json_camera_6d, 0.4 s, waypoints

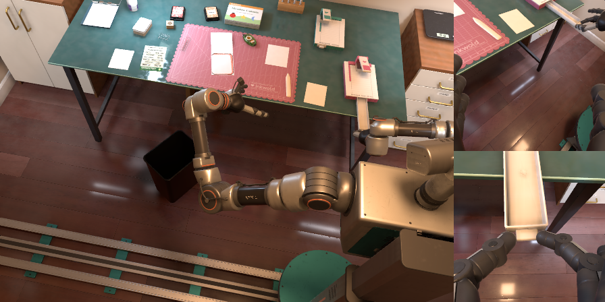R 605 -80 1681, 15 -25 96, 99 8 -14, 20, tips 0 -23 145, 23 82 144, 0 15 146, -23 82 144. L 98 -184 1458, 71 -6 70, 55 66 -50, 126, tips 0 76 145, 23 -74 147, 0 -74 147, -23 -74 147. Base. Camera 2140, 5 -52 -85
{"right": {"position": [0.605, -0.080, 1.681], "rotation": [0.044, -0.964, -0.261, 0.987, 0.082, -0.136], "gripper": 0.020, "thumb": [0.000, -0.023, 0.145], "index": [0.023, 0.082, 0.144], "middle": [0.000, 0.015, 0.146], "ring": [-0.023, 0.082, 0.144]}, "left": {"position": [0.098, -0.184, 1.458], "rotation": [0.436, -0.745, -0.505, 0.553, 0.665, -0.503], "gripper": 0.126, "thumb": [0.000, 0.076, 0.145], "index": [0.023, -0.074, 0.147], "middle": [0.000, -0.074, 0.147], "ring": [-0.023, -0.074, 0.147]}, "base": [0.000, 0.000, 0.000]}

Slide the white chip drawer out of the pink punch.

{"right": {"position": [0.603, -0.066, 1.672], "rotation": [0.049, -0.965, -0.258, 0.986, 0.089, -0.144], "gripper": 0.005, "thumb": [0.000, 0.000, 0.135], "index": [0.023, 0.082, 0.144], "middle": [0.000, -0.016, 0.128], "ring": [-0.023, 0.081, 0.144]}, "left": {"position": [0.098, -0.184, 1.457], "rotation": [0.437, -0.745, -0.505, 0.553, 0.665, -0.503], "gripper": 0.126, "thumb": [0.000, 0.076, 0.145], "index": [0.023, -0.074, 0.147], "middle": [0.000, -0.074, 0.147], "ring": [-0.023, -0.074, 0.147]}, "base": [0.000, 0.000, 0.000]}
